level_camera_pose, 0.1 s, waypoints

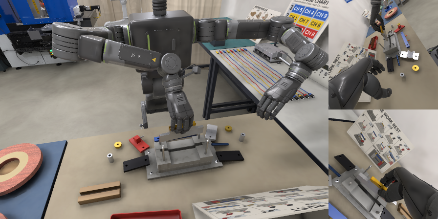R 52 460 460, -5 100 -1, 39 1 -92, 5, tips 16 35 125, 24 56 126, 5 55 126, -12 53 122, -28 52 109. L 382 452 535, -1 100 0, 87 1 50, 57, tips 15 -11 125, 21 -83 126, 4 -83 126, -13 -83 122, -28 -85 110. Base. Camera 638, -2 63 78, 100 3 0
R513615365495600499539501408005t500500500i500500500m500500500r500500500l500500500 L596613384499600500587501550057t500500500i500500500m500500500r500500500l500500500 B500500500

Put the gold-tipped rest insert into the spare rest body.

R514619365500600500535500406000t499525490i496486494m500493497r500495498 L595613384499600500587501550057t500501500 B499500500
